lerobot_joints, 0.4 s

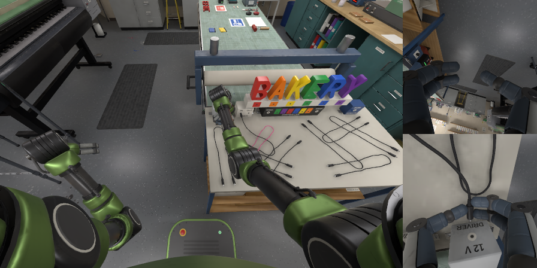R joints -13 39 64 -33 -103 -88, 684 -120 32, 3 14 -99, -7 99 14, 6, tips 0 -12 128, 12 10 130, -12 11 131. L joints 42 7 134 -12 -104 -120, 425 483 164, 48 -11 -87, -11 98 -19, 31, tips 0 25 130, 12 -24 131, -12 -24 131. Torso joints 575. Base. Head 0 55. Camera 106 1 750, 57 0 -82, 0 -100 0
{"right_j1.pos": -13.2, "right_j2.pos": 38.7, "right_j3.pos": 63.7, "right_j4.pos": -32.8, "right_j5.pos": -103.4, "right_j6.pos": -87.6, "right_grip.pos": 5, "right_thumb_x.pos": 0.0, "right_thumb_y.pos": -12.1, "right_thumb_z.pos": 128.2, "right_index_x.pos": 11.5, "right_index_y.pos": 10.4, "right_index_z.pos": 129.9, "right_middle_x.pos": -11.5, "right_middle_y.pos": 11.2, "right_middle_z.pos": 130.9, "left_j1.pos": 41.9, "left_j2.pos": 6.8, "left_j3.pos": 134.5, "left_j4.pos": -12.1, "left_j5.pos": -104.2, "left_j6.pos": -119.9, "left_grip.pos": 25, "left_thumb_x.pos": 0.0, "left_thumb_y.pos": 25.0, "left_thumb_z.pos": 129.6, "left_index_x.pos": 11.5, "left_index_y.pos": -23.6, "left_index_z.pos": 130.6, "left_middle_x.pos": -11.5, "left_middle_y.pos": -23.6, "left_middle_z.pos": 130.6, "t1.pos": 575.2, "forward.pos": 0.0, "left.pos": 0.0, "turn_left.pos": 0.0, "pan.pos": -0.1, "tilt.pos": 55.0}

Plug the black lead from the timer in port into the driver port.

{"right_j1.pos": -12.8, "right_j2.pos": 43.7, "right_j3.pos": 54.7, "right_j4.pos": -32.5, "right_j5.pos": -99.0, "right_j6.pos": -86.4, "right_grip.pos": 0, "right_thumb_x.pos": 0.0, "right_thumb_y.pos": -9.6, "right_thumb_z.pos": 127.0, "right_index_x.pos": 11.5, "right_index_y.pos": 8.0, "right_index_z.pos": 128.8, "right_middle_x.pos": -11.5, "right_middle_y.pos": 8.0, "right_middle_z.pos": 129.0, "left_j1.pos": 41.8, "left_j2.pos": 6.8, "left_j3.pos": 134.4, "left_j4.pos": -12.1, "left_j5.pos": -104.2, "left_j6.pos": -119.9, "left_grip.pos": 25, "left_thumb_x.pos": 0.0, "left_thumb_y.pos": 25.2, "left_thumb_z.pos": 129.4, "left_index_x.pos": 11.5, "left_index_y.pos": -23.6, "left_index_z.pos": 130.3, "left_middle_x.pos": -11.5, "left_middle_y.pos": -23.6, "left_middle_z.pos": 130.3, "t1.pos": 575.3, "forward.pos": 0.0, "left.pos": 0.0, "turn_left.pos": 0.0, "pan.pos": 0.0, "tilt.pos": 55.0}
